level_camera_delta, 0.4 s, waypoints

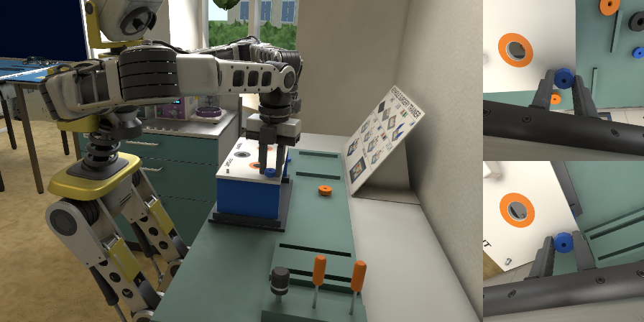R 75 330 742, 0 100 1, 92 0 -39, 27. L 125 329 979, 0 100 0, 47 0 88, 26. Base. Camera 496, 1 39 92, 100 -2 0

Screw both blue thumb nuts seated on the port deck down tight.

R501501499500500500490 L499501500500556500490
